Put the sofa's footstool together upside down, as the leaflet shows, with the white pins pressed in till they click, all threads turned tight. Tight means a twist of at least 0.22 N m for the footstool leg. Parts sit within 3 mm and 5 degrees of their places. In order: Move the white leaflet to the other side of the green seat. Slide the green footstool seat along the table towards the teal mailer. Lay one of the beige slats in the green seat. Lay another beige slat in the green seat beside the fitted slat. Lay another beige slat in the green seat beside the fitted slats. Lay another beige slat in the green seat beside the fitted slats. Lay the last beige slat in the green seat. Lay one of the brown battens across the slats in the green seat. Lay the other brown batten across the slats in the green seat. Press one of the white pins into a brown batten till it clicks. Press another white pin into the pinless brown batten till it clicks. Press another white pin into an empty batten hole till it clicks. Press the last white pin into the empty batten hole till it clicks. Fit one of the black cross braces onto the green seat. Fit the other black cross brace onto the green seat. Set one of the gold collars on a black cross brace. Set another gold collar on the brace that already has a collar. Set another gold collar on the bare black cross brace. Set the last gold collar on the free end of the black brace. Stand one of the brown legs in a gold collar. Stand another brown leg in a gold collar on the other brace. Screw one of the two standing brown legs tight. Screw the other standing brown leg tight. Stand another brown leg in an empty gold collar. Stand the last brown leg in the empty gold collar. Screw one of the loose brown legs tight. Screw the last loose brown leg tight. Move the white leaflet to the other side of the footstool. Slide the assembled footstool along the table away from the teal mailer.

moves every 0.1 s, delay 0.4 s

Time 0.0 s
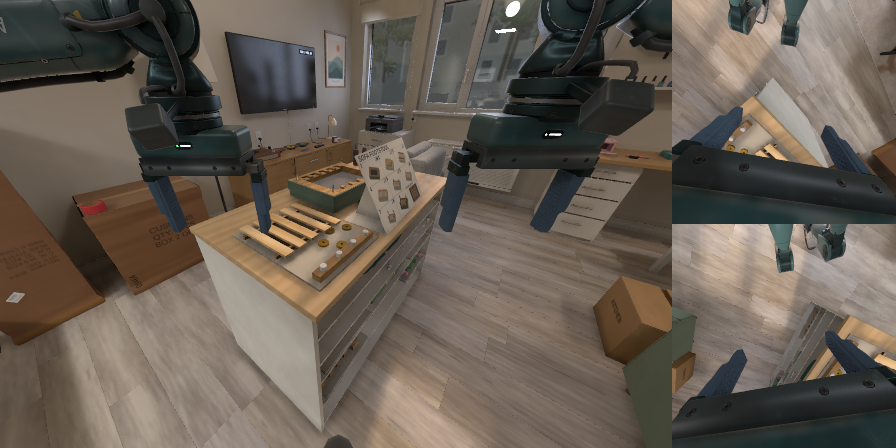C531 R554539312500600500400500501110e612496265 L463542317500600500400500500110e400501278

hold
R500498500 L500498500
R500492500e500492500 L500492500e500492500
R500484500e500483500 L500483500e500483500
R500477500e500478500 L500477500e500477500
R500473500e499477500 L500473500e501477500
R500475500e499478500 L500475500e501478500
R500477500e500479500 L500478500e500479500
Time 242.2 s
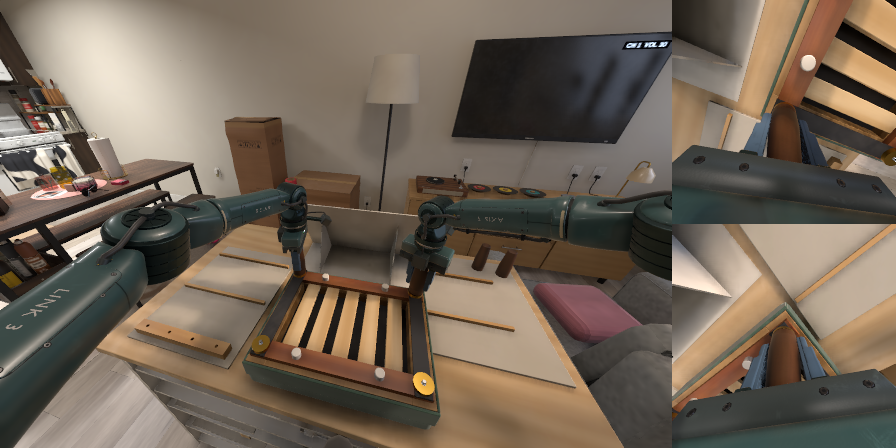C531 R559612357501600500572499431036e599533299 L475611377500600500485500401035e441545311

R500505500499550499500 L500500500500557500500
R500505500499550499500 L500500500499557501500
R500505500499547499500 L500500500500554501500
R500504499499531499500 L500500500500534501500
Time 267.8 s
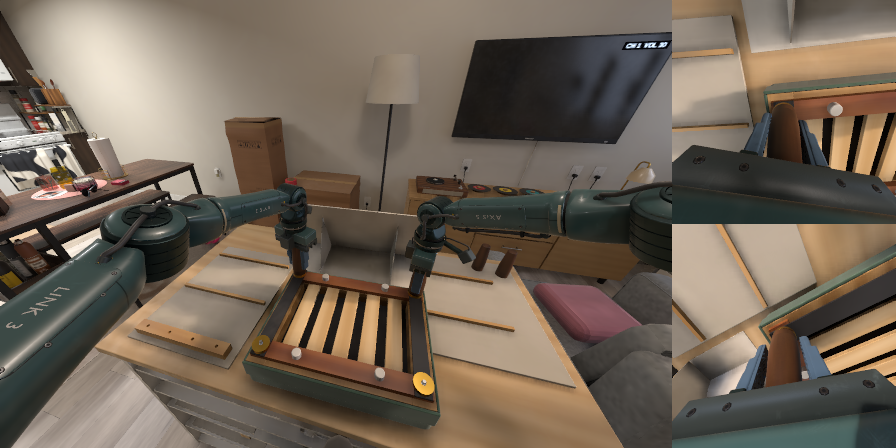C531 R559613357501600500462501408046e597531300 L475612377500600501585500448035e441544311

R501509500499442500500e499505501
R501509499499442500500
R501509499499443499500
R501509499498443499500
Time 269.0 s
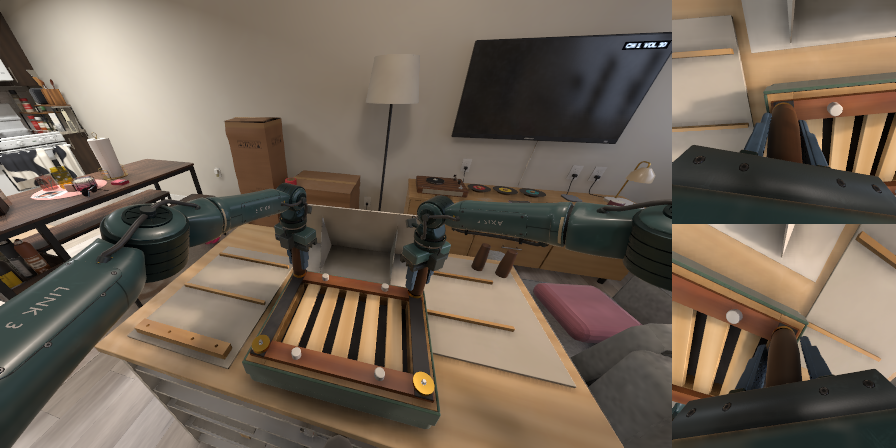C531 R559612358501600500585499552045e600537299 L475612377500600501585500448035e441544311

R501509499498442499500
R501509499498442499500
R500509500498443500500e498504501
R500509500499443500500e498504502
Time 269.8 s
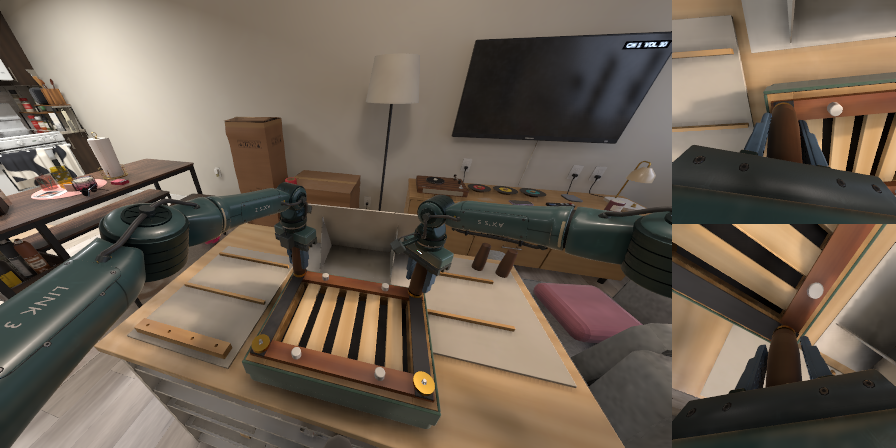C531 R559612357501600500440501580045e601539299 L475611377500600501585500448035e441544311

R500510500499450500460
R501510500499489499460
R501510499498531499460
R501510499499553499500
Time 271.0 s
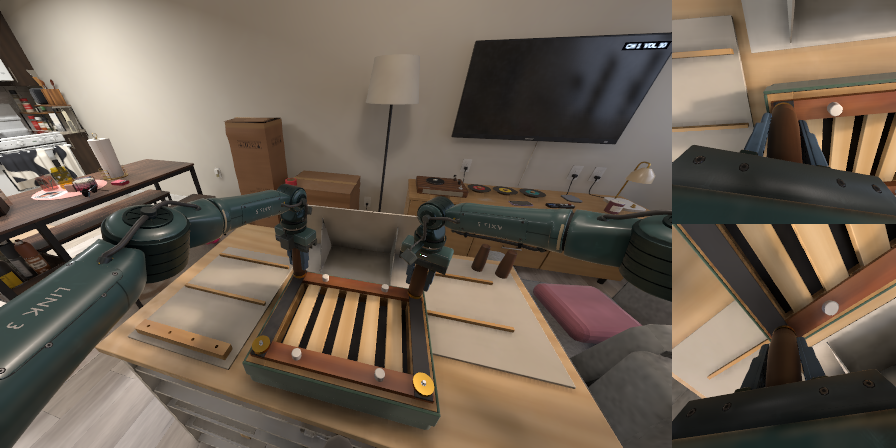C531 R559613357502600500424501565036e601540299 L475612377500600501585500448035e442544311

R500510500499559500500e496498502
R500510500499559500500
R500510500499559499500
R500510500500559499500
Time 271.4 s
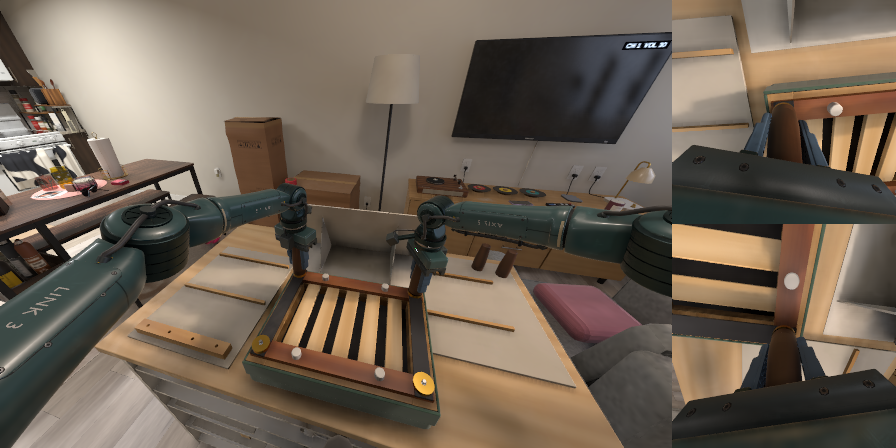C531 R559612357502600500498500600036e601539299 L475612377500600501585500448035e442544311

R500510500500559499500
R500510500499559499500
R500510500500559499500
R500510500500559499500
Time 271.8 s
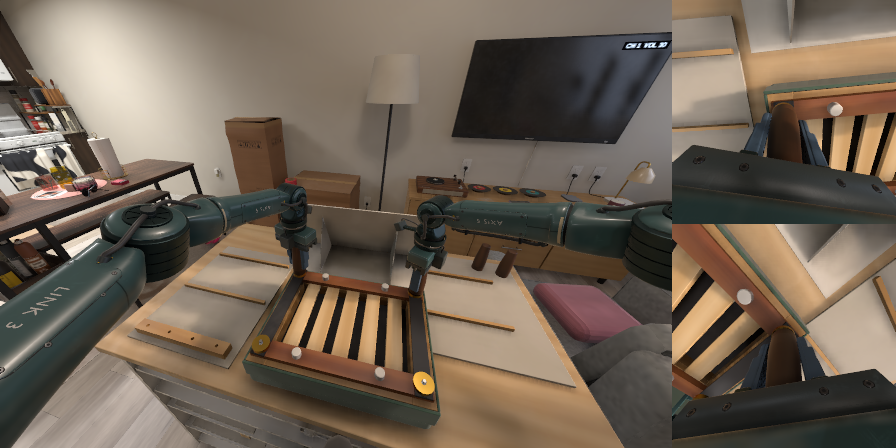C531 R559612357502600500573499569036e600537299 L475612377500600501585500448035e442544311

R501510500500559499500e496497502
R501510500500559499500e495497503
R501510500500559499500e495497503
R501510500499559499500
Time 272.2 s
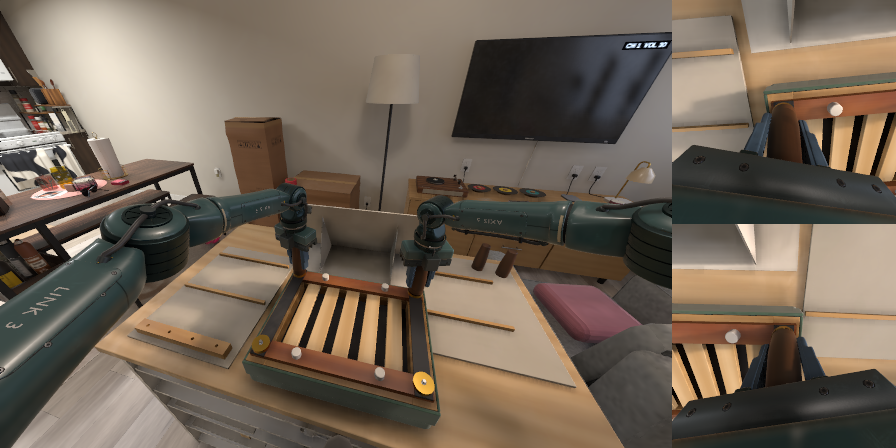C531 R559612357501600499600498492036e600536299 L475612377500600501585500448035e441544311

R501510500499559499500
R501510500499559498500
R501510500499559498500
R501510500499559499500
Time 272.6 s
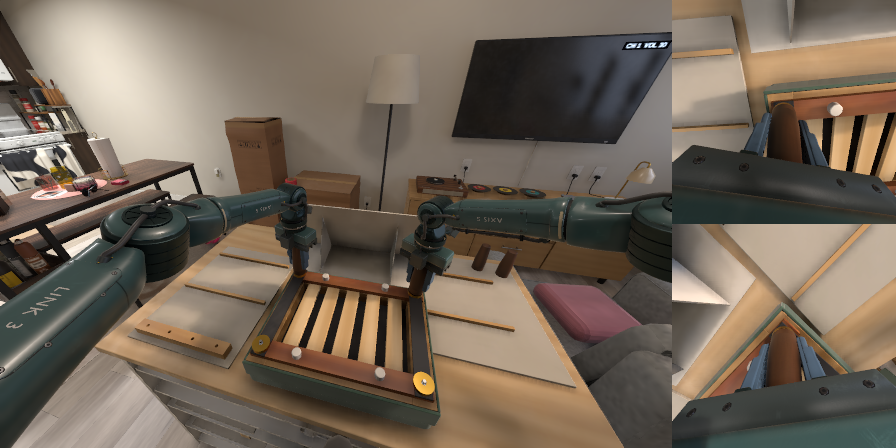C531 R559612357501600500552499415036e598533299 L475612377500600501585500448035e442544311

R501510499499555499500
R501510499499536499500
hold
hold
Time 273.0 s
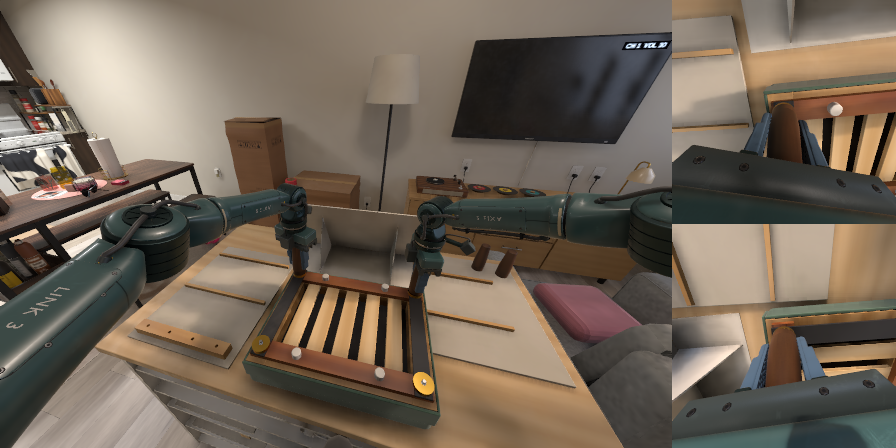C531 R559612358501600500482500402036e598532300 L475612377500600501585500448035e441544311

hold
R501510499499478499510
R501510499499455499509
R501510499498444499500e498507502
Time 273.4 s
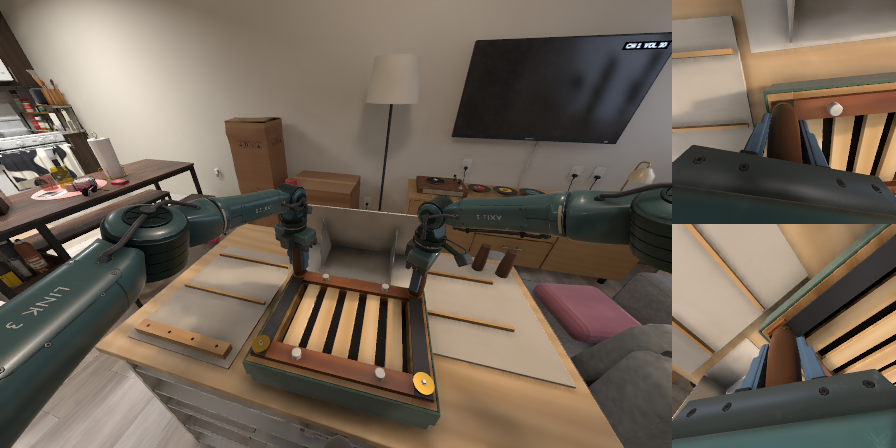C531 R559612358501600500436501423036e597531300 L475612377500600501585500448035e441544311

R501510499498443499500
R501510500499442500500
R500510500499442500500
R501510499499442500500
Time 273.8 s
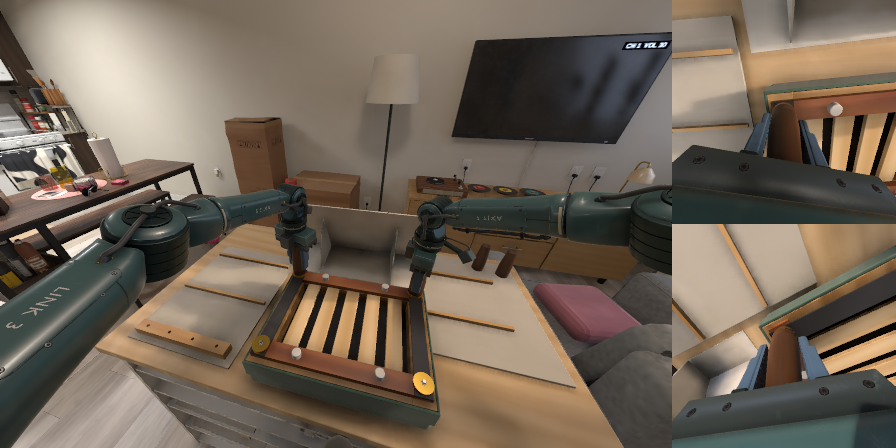C531 R559612358501600500462501407045e598532299 L475612377500600501585500448035e441544311

R501510499498442500500
R501510499498443499500
R501510500499443499500e498506502
R501510500499442500500e498504502
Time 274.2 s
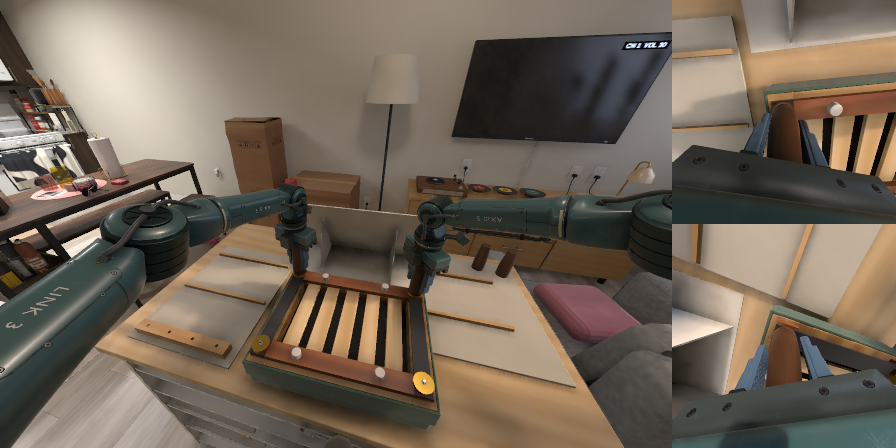C531 R559612358501600500552500415045e599534299 L475612377500600501585500448035e441544311

R500510499498442500500e498506502
R501510499498443500500
R501510499498443500500
R501510500499442499500
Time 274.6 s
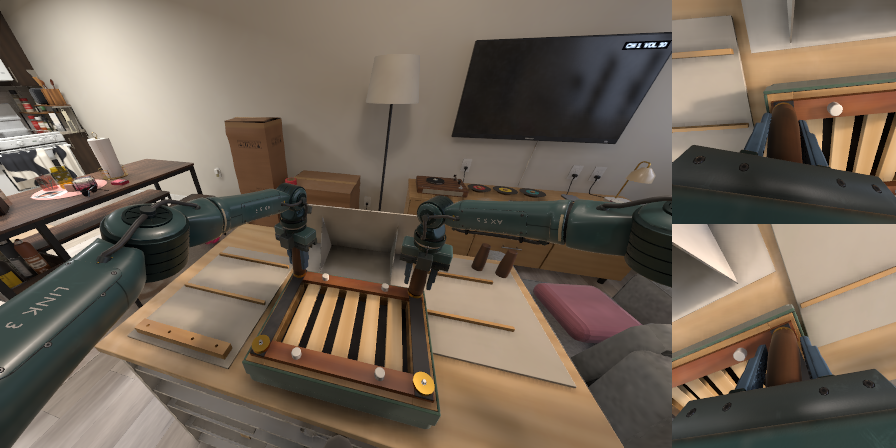C531 R559612358502600500598499482045e600535299 L475612377500600501585500448035e442544311

R501510500499442499500
R501510499498442500500
R501510499498443500500
R501510500499443499500e497506503
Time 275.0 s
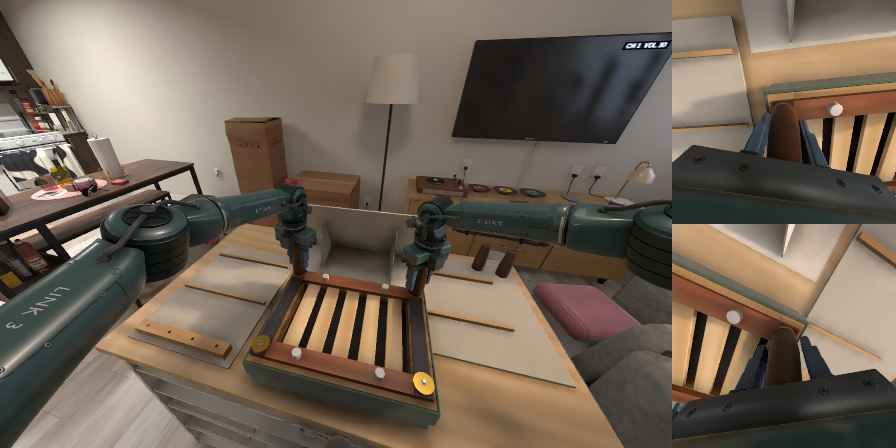C531 R559612357501600500586499552045e600537299 L475612377500600501585500448035e442544311

R501510500499442499500e497503502
R500510499498442500500
R500511499498442500500
R501511499498442500500
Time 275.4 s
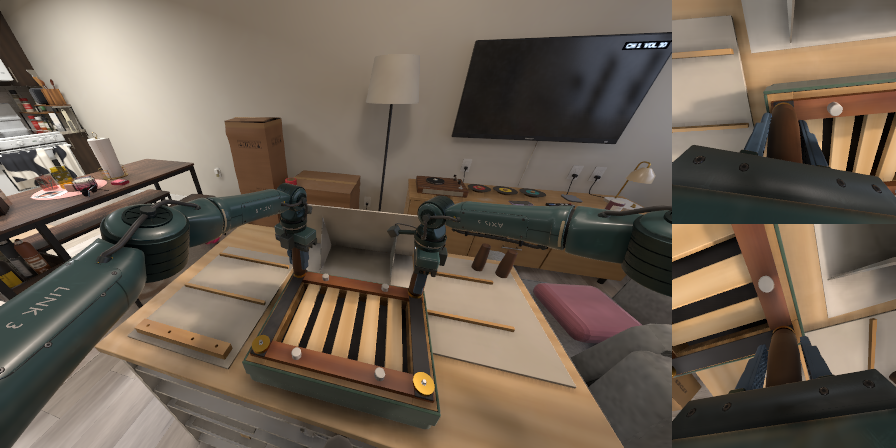C531 R559612357501600500519500598045e601539299 L475612377500600501585500448035e442544311

R501511500499442499500
R501511500499443499500
R501511499498443500500e497503502
R501511499498443500500
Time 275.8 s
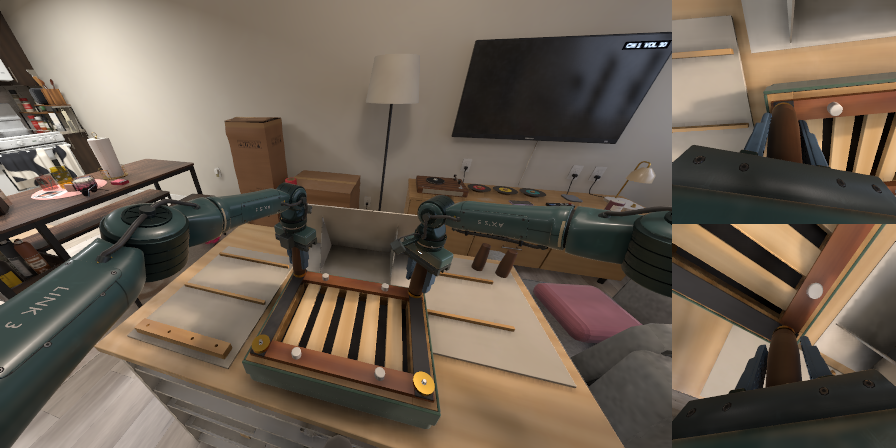C531 R559612358501600500431501573045e601540299 L475611377500600501585500448035e441544311

R501511499499450499460
R501511500499488499460
R501511499498531499460
R501511499499553499463
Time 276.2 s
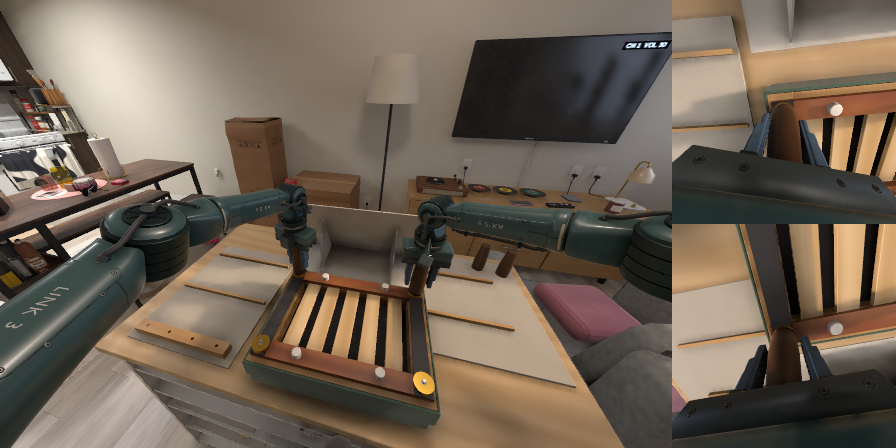C531 R559612358501600500400501509045e601540299 L475611377500600501585500448035e441544311

R501511499499558499500
R501511499498559499500
R500511499499559499500e496499502
R500511499499559499500
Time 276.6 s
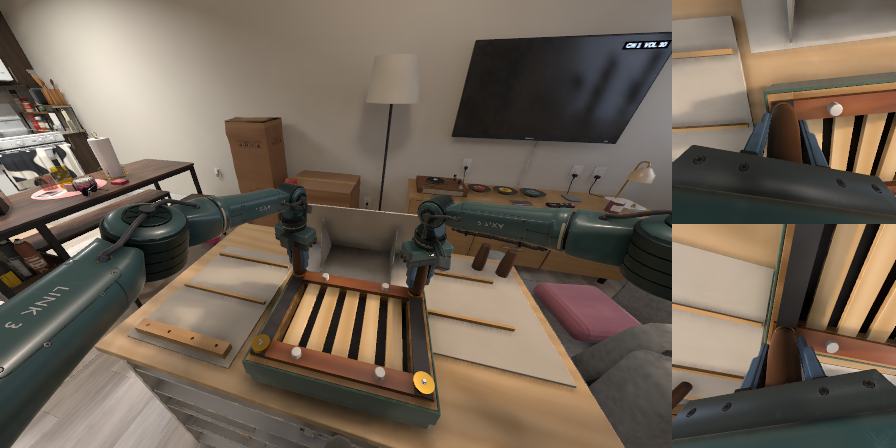C531 R559612358501600500401501488036e601540299 L475611377500600501585500448035e442544311

R500511499499559500500
R500511499499559500500
R500511500499559500500
R500511500499559500500
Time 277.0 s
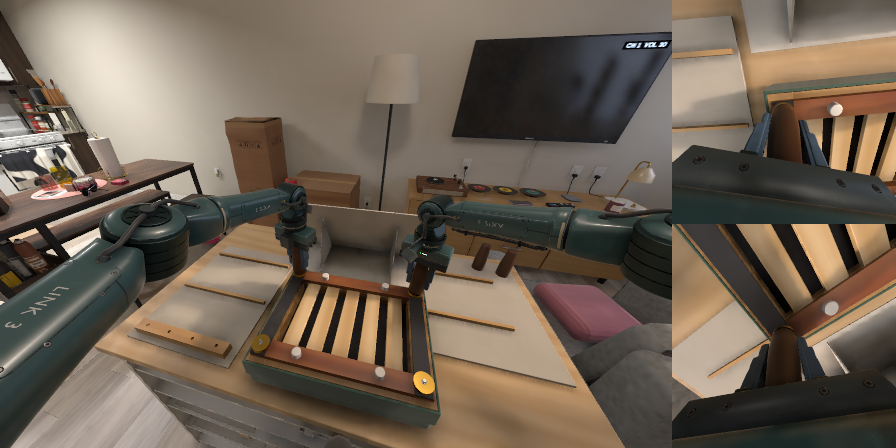C531 R559611358502600500424501565036e601539299 L475611377500600501585500448035e441543311

R500511500499559500500
R500511500499559500500e497499502
R500511500499559499500e496498502
R500511500500559499500e497500502
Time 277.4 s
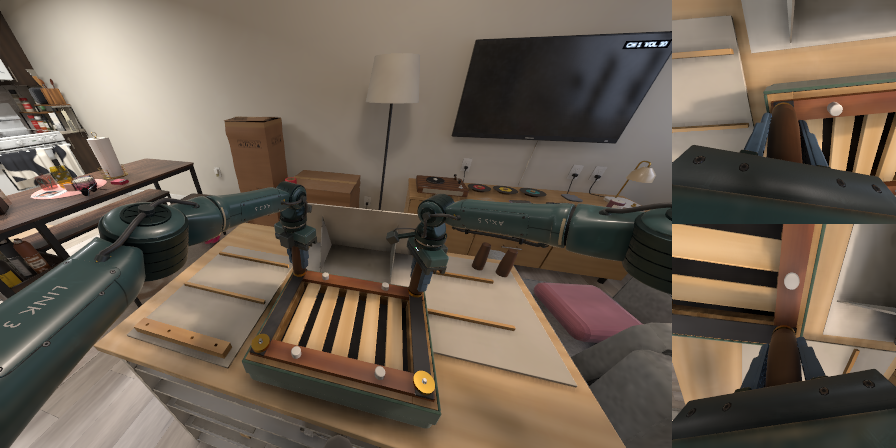C531 R559611357502600500498500600036e600538299 L475611377500600501585500448035e441543311

R500511500500559499500e497502502
R500511500500559499500e497501502
R500511500500559499500e496499502
R501511500500559499500
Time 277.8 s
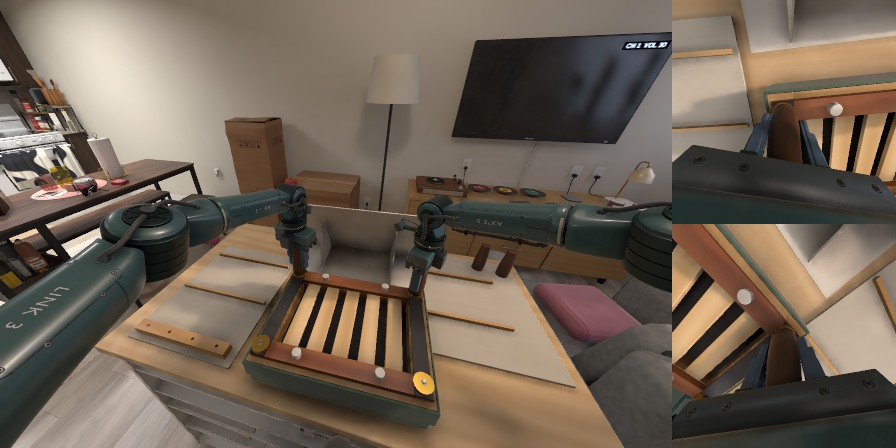C531 R559612357502600500573499569036e600537299 L475612377500600501585500448035e442544311

R501511500500559499500
R501511500500559499500
R501511500499559499500
R501511500499559499500
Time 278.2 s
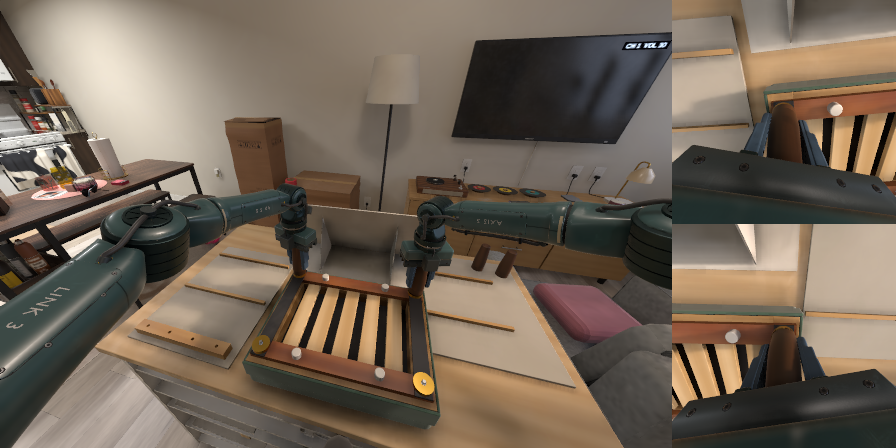C531 R559612357501600500598499482036e599535299 L475612377500600501585500448035e442544311

R501511500499559499500e494497503
R501511500499559499500
R501511500499559498500
R501511500499559499500
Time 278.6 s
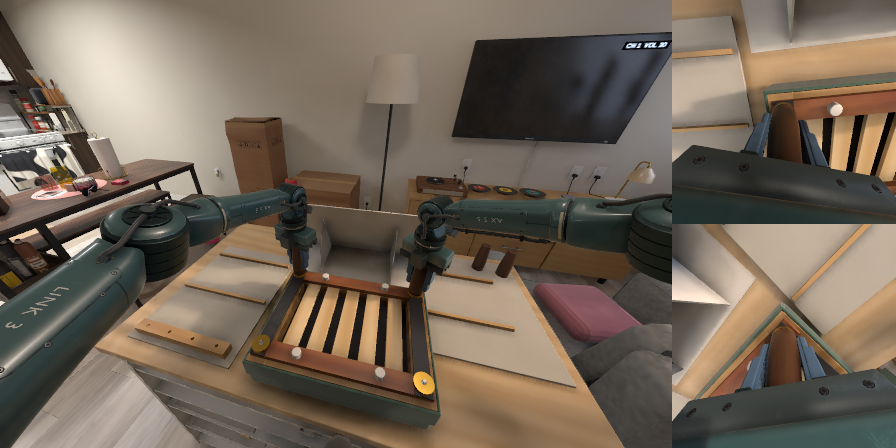C531 R559612357501600500561499421036e599534299 L475612377500600501585500448035e442544311

R501511499499555499500
R501511499499536499500
hold
hold
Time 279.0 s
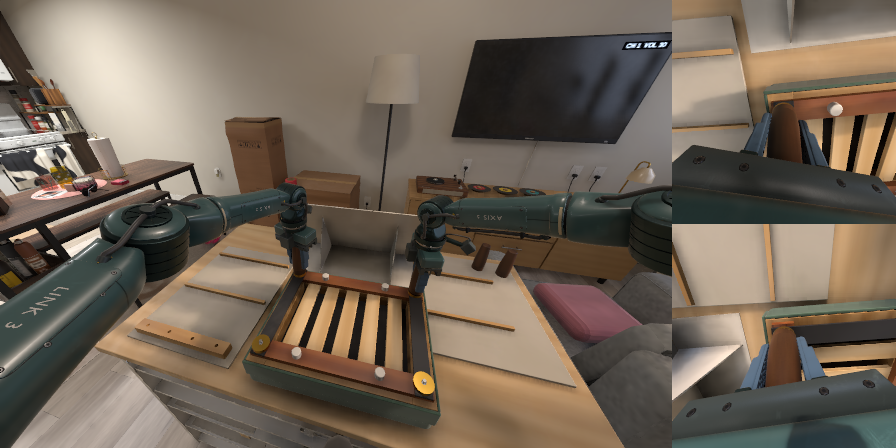C531 R559612358501600500482500402036e598532300 L475611377500600501585500448035e441544311

hold
R501504499499501499510
R501497499499497499509
R500496500499478499500
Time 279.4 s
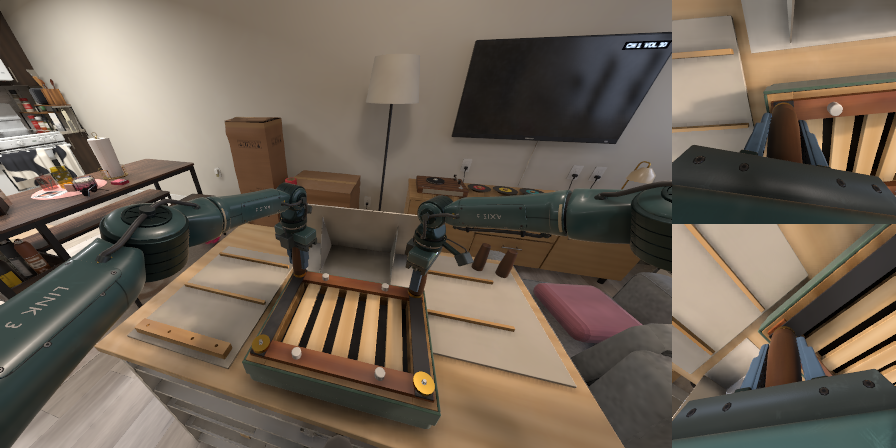C531 R559612358501600500436501423036e597530300 L475611377500600501585500448035e441544311

R500496500499457500500 L500500499500500500500
R500499500499446501500
R500499500500443501500
R500500500500442501500e501502500
